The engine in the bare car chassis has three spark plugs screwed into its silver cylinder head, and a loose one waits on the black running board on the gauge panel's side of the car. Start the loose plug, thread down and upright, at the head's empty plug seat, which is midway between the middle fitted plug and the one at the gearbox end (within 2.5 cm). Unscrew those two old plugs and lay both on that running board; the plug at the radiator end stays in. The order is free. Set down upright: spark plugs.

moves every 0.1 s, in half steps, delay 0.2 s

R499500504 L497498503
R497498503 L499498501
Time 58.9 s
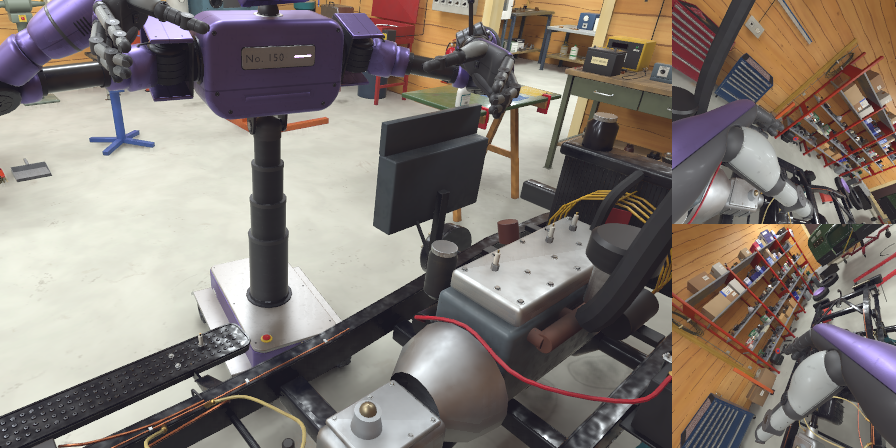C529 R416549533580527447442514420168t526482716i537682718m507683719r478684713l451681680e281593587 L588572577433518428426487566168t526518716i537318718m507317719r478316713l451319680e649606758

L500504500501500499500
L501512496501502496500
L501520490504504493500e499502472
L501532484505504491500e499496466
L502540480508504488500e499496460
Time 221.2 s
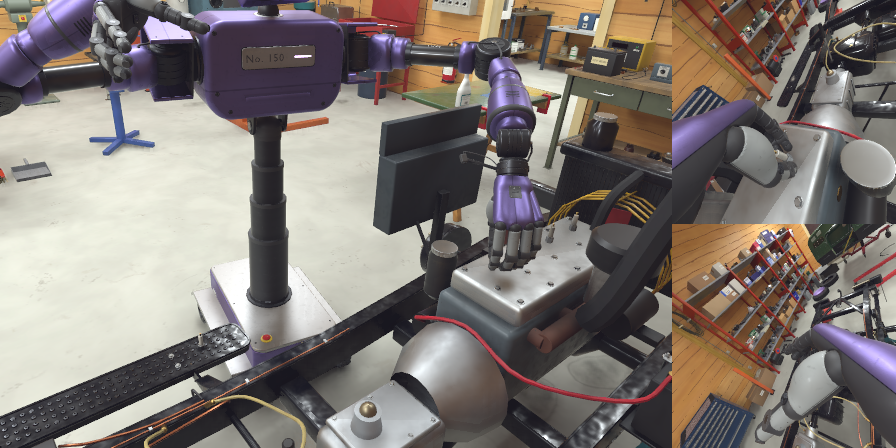C529 R416549532580527447442514420168t526481716i537682718m507683719r478684713l451681680e281593587 L630696566501600501513499599026t526444718i537392719m507392720r478391713l452388691e642584716

L500500503500540503500
L499500504500544503500e475562441
Re518512484 L499502504500550503500
L500500503501556501500
L500498503501558501500
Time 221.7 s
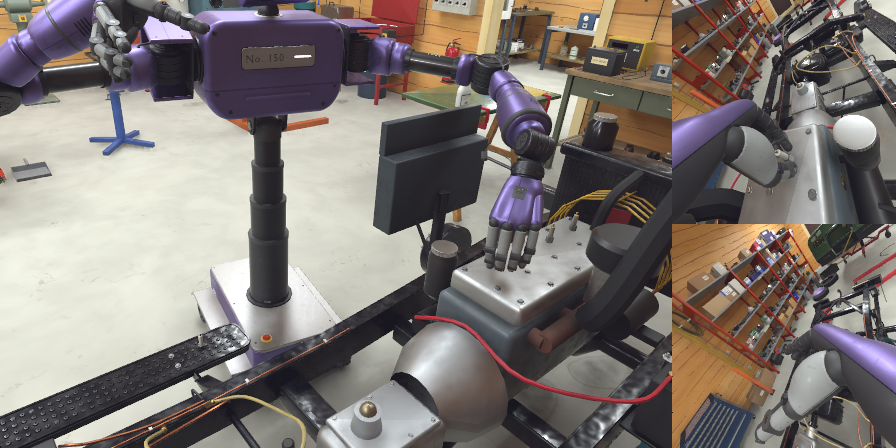C529 R416549533580527447442514420168t526481716i537682718m507683719r478684713l451681680e281593586 L630696566501600500547500588026t526444718i537392719m507392720r478391713l452388691e641594713

L499502504503558500500
L499504504506552500500
L496500504506542500500
L493500504504528498500
hold
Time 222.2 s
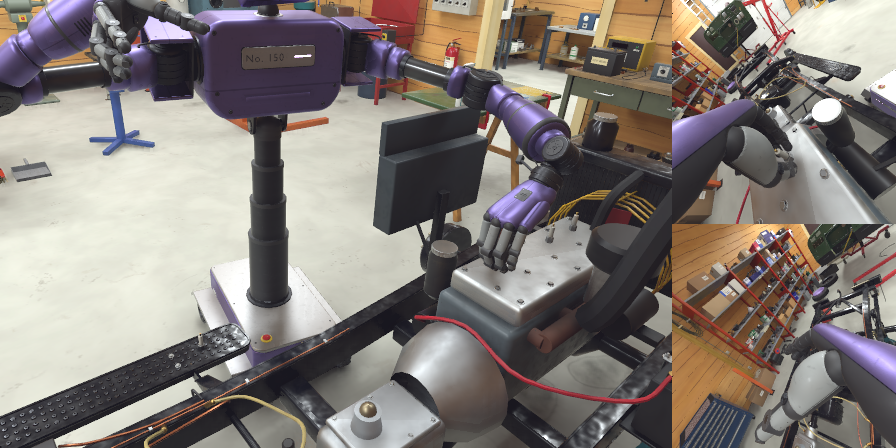C529 R416549533580527446442514420168t526481716i537682718m507683719r478684713l451681680e281593586 L631696566500600498586502551026t526444718i537392719m507392720r478391713l452388691e631604695

L495500506
hold
hold
L499498504501496499500t500495500i500505500m500506500r500505500l500506500
L499496504501490499500e475504468
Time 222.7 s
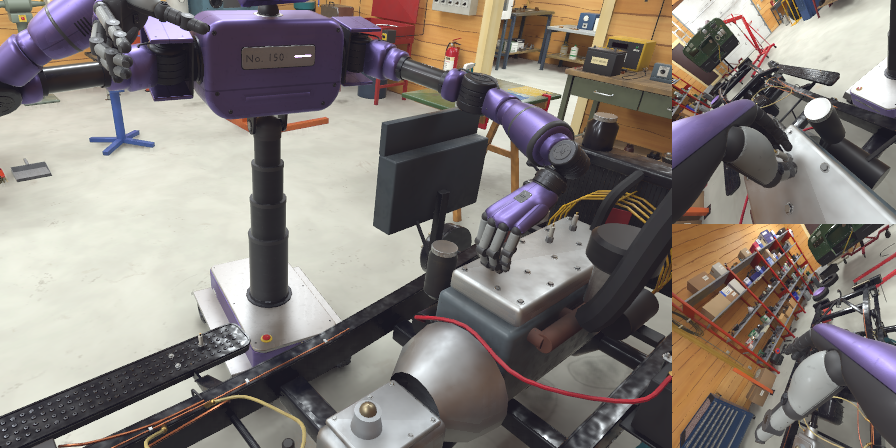C529 R416549533580527447442514420168t526481716i537682718m507683719r478684713l451681680e281593587 L631696567500600499592500539026t526444718i537392719m507392720r478391713l452388691e625604687

L499496504500484500500i500505500m500506500r500505500l500506500
L497496503497480500500t500496500i500505500m500506500r500505500l500506500
L497498503497470500500t500501500i500505500m500506500r500505500l500506500
L497496503497460500500i500502500m500501500r500505500l500506500
L499496504499448501500t501491497i500503498m500502498r500505500e524496544
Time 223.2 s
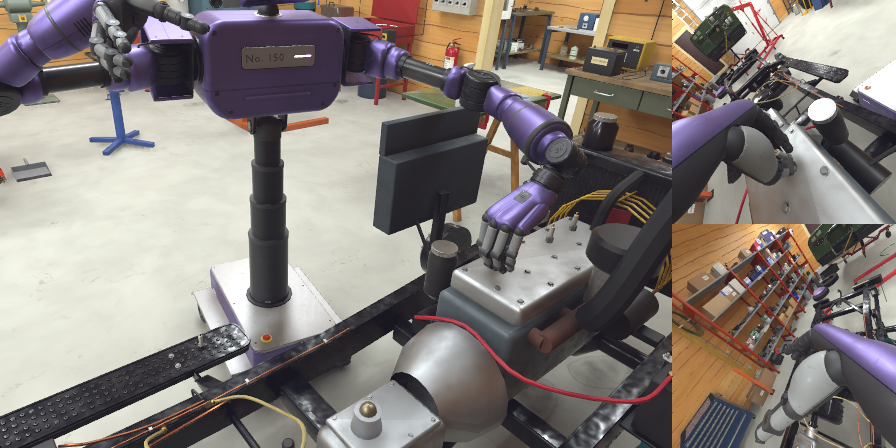C529 R416549532580527447442514420168t526481716i537682718m507683719r478684713l451681680e281593587 L631697567501600501586499552014t526440718i537398720m507400720r478399713l452397691e631602695

L500496503496442502500t502481495i500506497m500504497
L500494503496442502500t502477493i499510496m500507497
L497494503493448502500t501480494e515478528
L497494500493452502500i499512497m501508497
L497494500496456502500
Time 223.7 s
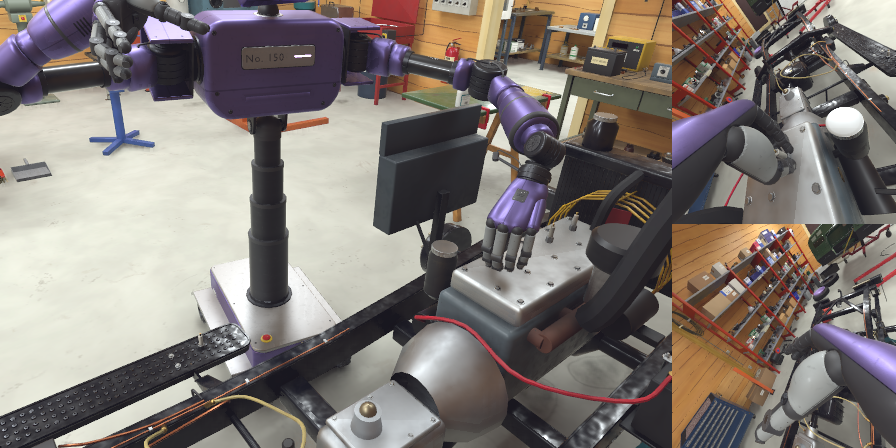C529 R416549533580527447442514420168t526481716i537682718m507683719r478684713l451681680e281593587 L630697567501600502550497587010t527436717i537400719m507400720r478405713l452401691e640594712

L497494500497462500500
L497494500499464499500t502480494i499510496
L497494500499466499500
L497496500499466499500
L497494500501466499500e480470457
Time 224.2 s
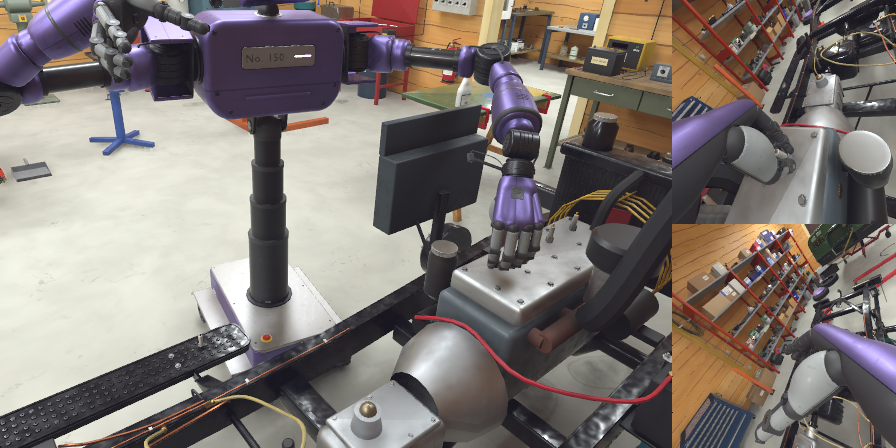C529 R416549533580527447442514420168t526481716i537682718m507683719r478684713l451681680e281593587 L630697566500600500511500599010t526437717i537401719m507400720r478405713l452401691e641582716

L497494500501466499500
L497496500501464499500e486510462
L497496500501460499500e489530465
L499496499501454499500e489542462
L499496499501450499500
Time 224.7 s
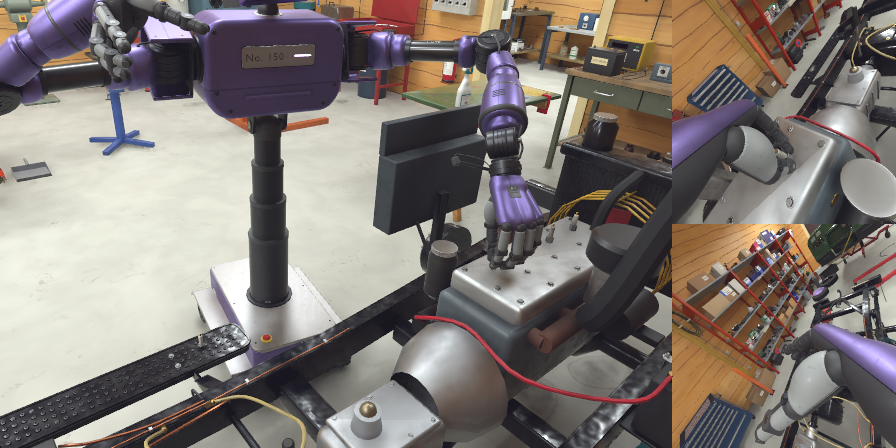C529 R416550533580527447442514420168t526481716i537682718m507683719r478684713l451681680e281594587 L630697566499600500476500597010t526437717i537401719m507400720r478405713l452401691e640577714

L499496499501442499500
L500496497503432497500
L500496497504422498500
L501496496504412498500e433520378
L503496497506404497500
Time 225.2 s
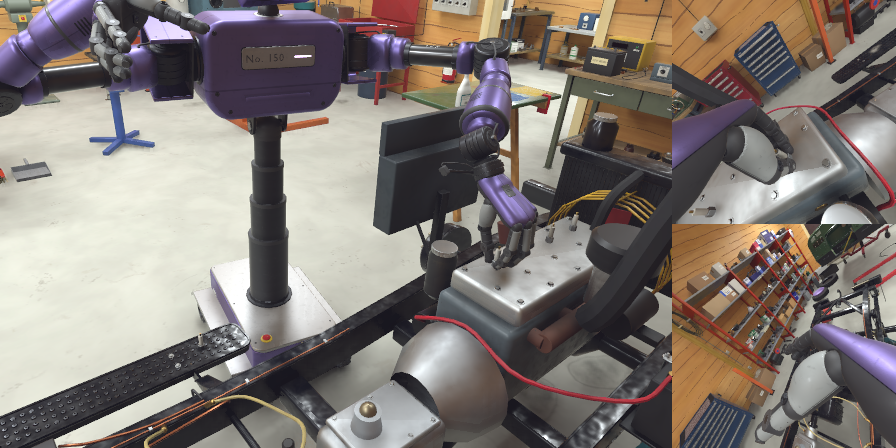C529 R416549533580527447442514420168t526481716i537682718m507683719r478684713l451681680e281594586 L630697565499600499427500569010t526437717i537401719m507400720r478405713l452401691e636581703

L503496497506402497500e403534355
Re512508490 L503496497507404498500
L501496499507410498500
L503496500506420497500e387544381
L501496501506428497500t505479493i500508497m500509496
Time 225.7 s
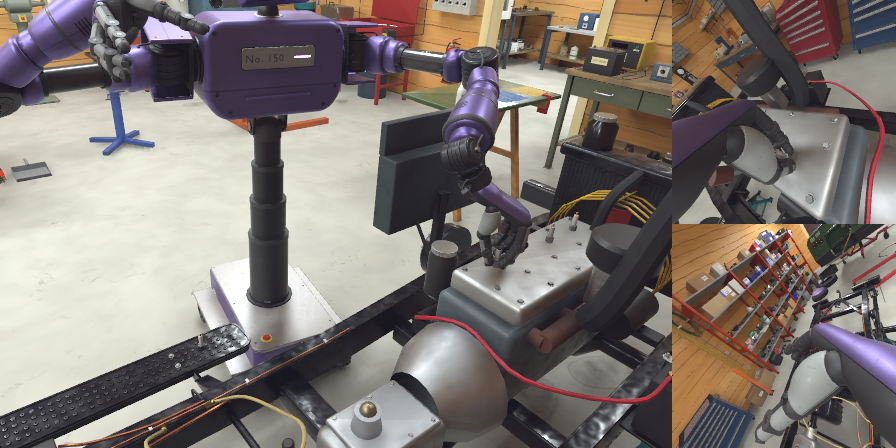C529 R415550532580527446441514420168t526481716i537682718m507683719r478684713l451681680e282593586 L631697564498600498400498493010t525437717i537402718m507400720r478405713l452401691e621585680

L500496503503438497500
L500496506503446497500
L499492507503454497500
L497490509501464499500
L496488510501476499500
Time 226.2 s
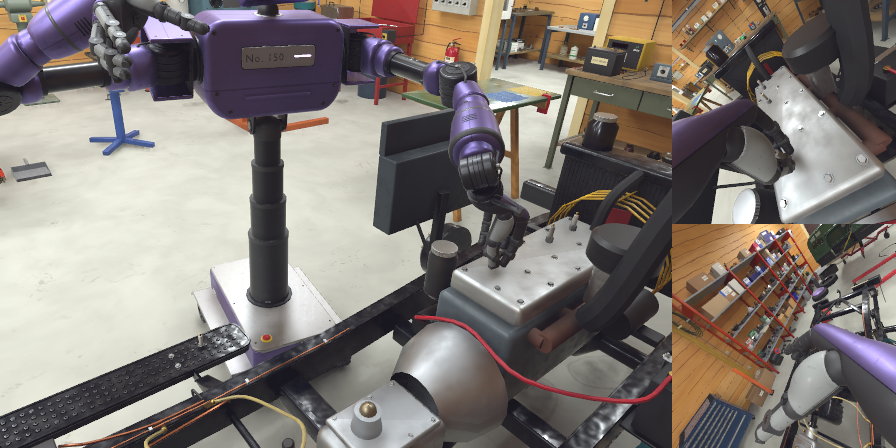C529 R416549533580527446442514420168t526481716i537682718m507683719r478684713l451681680e281593586 L631696564499600500429499429009t525436717i537403718m506399720r478405713l452401691e597595658

Lt504481494m502511494
hold
hold
hold
L497500509
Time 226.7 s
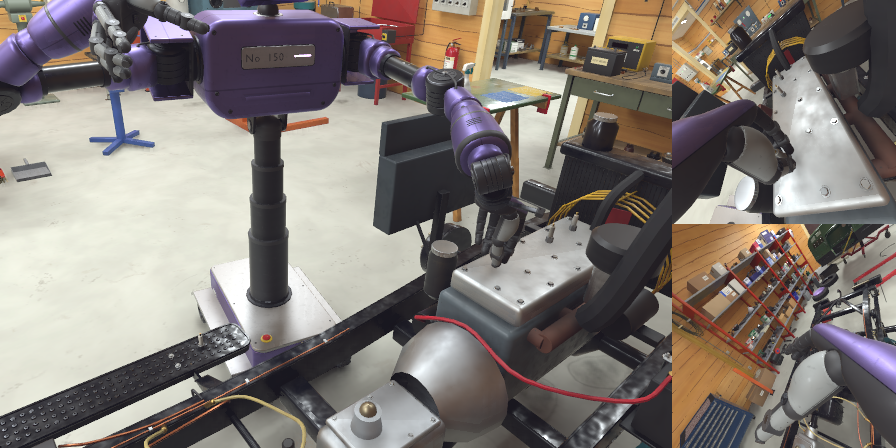C529 R416549533580527447442514420168t526481716i537682718m507683719r478684713l451681680e280593587 L632695564499600501441500420009t527435717i538402718m507399720r478405713l452401691e592597654

L497494509t502483495i498507498m500510496
L495484509t502485495i499506498m500509496
L496470507t502487496i499506498
L495456509t502488497i499506498
L490448510500504500500t501489497e471484481
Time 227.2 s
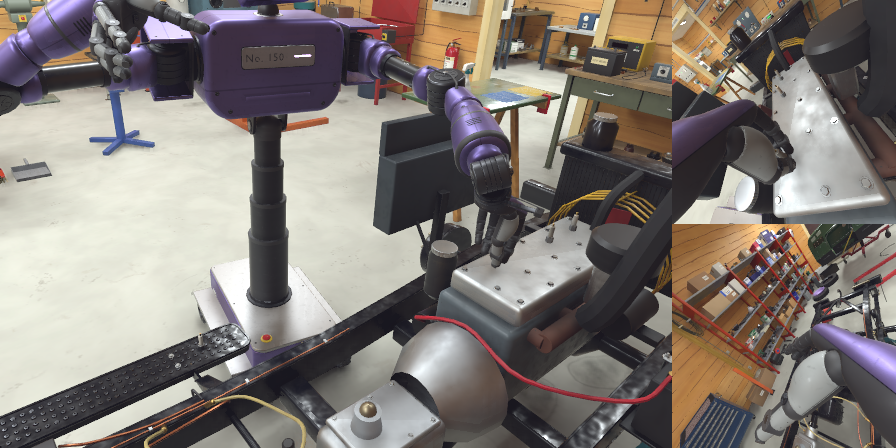C529 R416549532580527447442514420168t526481716i537682718m507683719r478684713l451681680e280593587 L631693564500600501440500420009t527435717i537402719m506399720r478405713l452401691e593595655

L481454515500512500500t501489497i499505498e493476496
L474462519500518500500e506482503
L464478527501522501500t501490497e515494511
L456494533503528503500e520500516
L450502536504532504500e519502515
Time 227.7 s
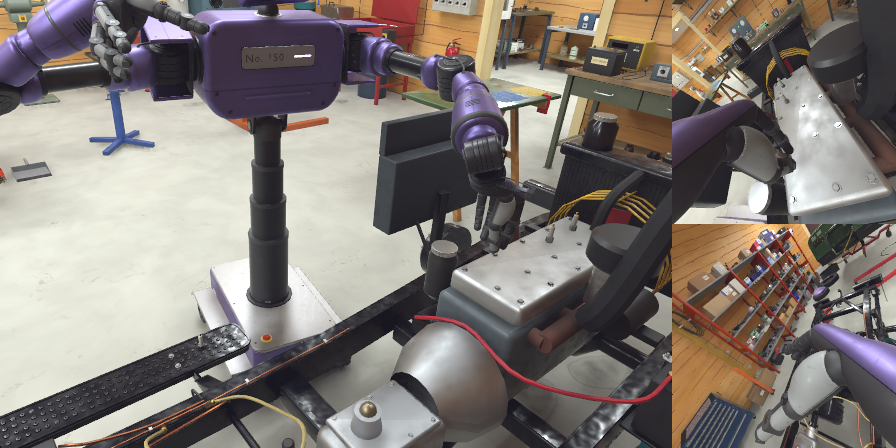C529 R416549533580527447442514420168t526481716i537682718m507683719r478684713l451681680e280593587 L628683567502600499434501425009t527436717i537401719m506399720r478405713l452401691e601585661

L449504537506532503500i500504499e513500512
L450502536506530503500
L450504536506530503500t500490497
L449504534506530503500
L449504534506530503500
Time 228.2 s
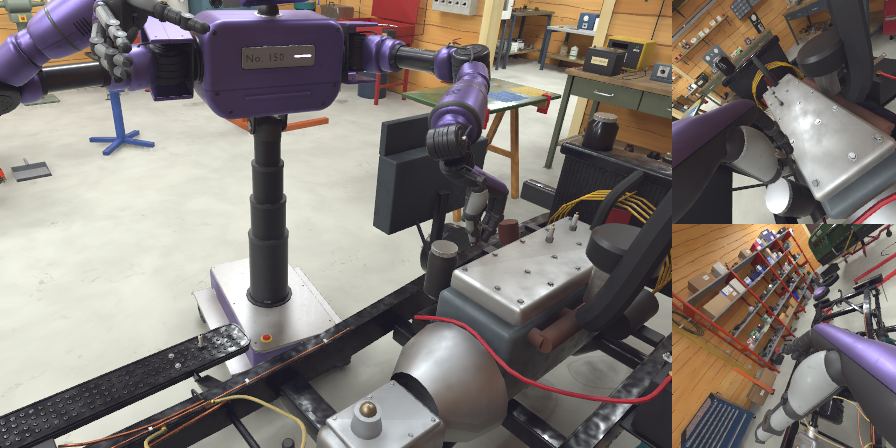C529 R416549533580527447442514420168t526481716i537682718m507683719r478684713l451681680e280593587 L616682575503600499415502448010t527436717i537401719m506399720r478405713l452401691e613579672

L450504536504530501500e504502504
L452504534504530501500e503500503
L459514530504526501500e503508503
L468530525504518504500e498518496
L479542516504510504500
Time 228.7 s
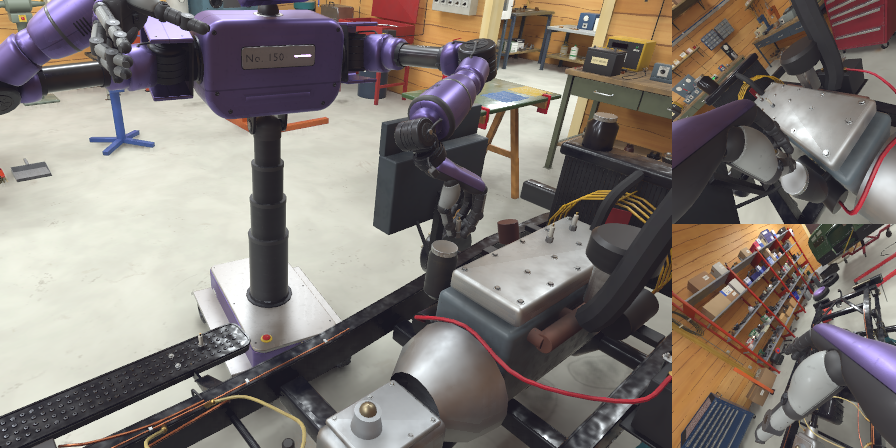C529 R416549533580527447442514420168t526481716i537682718m507683719r478684713l451681680e280593587 L601684585504600500403504478009t527436717i537401719m506399720r478405713l452401691e620576680

L490540507503504503500
L496530504
L497520503
L499510501
L499506501
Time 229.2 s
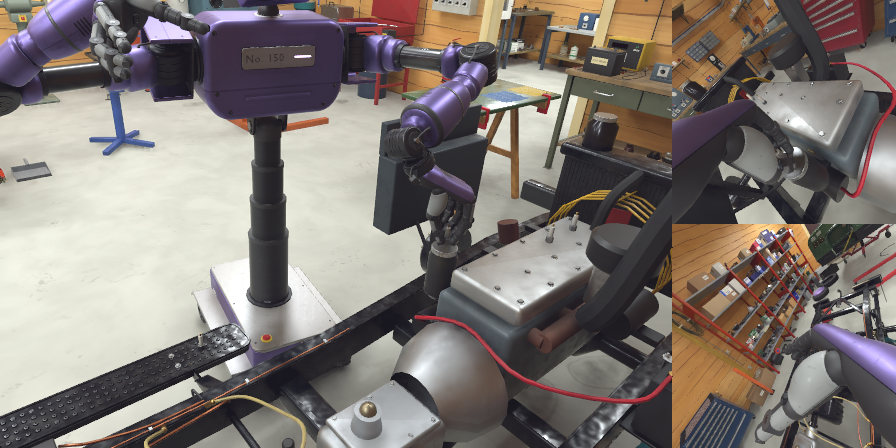C529 R416549532580527447442514420168t526481716i537682718m507683719r478684713l451681680e281593587 L598694588503600501401503486009t527436717i537401719m506399720r478405713l452401691e620580679

L499504501
hold
hold
Lt498505500i499497500m500497500r501497500l500497500
Lt500503499m501497500
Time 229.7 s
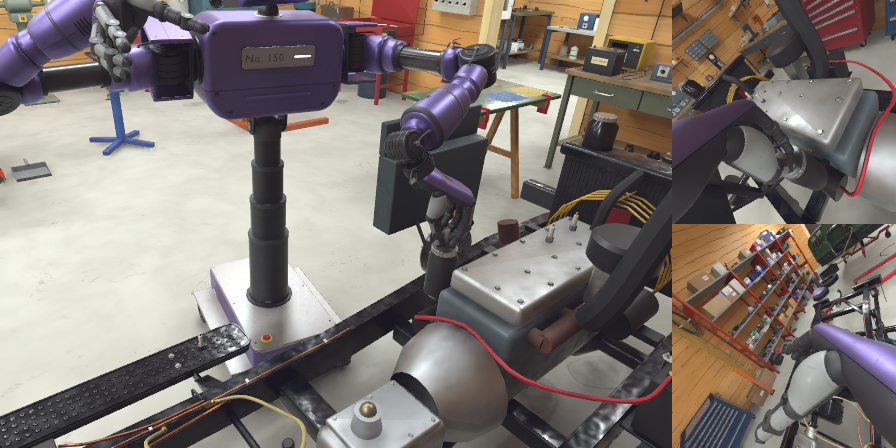C529 R416549533580527447442514420168t526481716i537682718m507683719r478684713l451681680e281593587 L598695587503600501401503485009t527436717i537401719m506399720r478405713l452401691e620581679

Lt501502499i499497500m501497500r501497500
Lt502504499i499497500m501497500r501497500l500497500
Lt502507501i499497500m500497500r501497500
Lt501511502i500497500m500497500r500497500l500497500
Lt500512502i501497500m499497500r500497500l500497500
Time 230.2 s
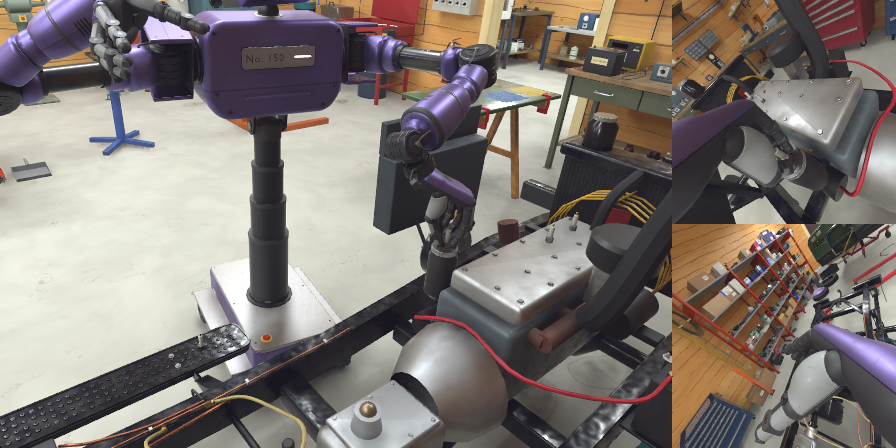C529 R416549533580527447442514420168t526481716i537682718m507683719r478684713l451681680e281593587 L598695587503600501401503485016t528439715i536397719m507395720r479400713l452397691e620581679

Lt499512502i501497500m499497500r500497500
Lt499512502i501497500m499497500r500497500l501497500
Lt498511501i501497500m500497499r499497500l501497500
Li500497500m500497499r499497500
Lt499506501i500497500m500496500r500497500l501497499
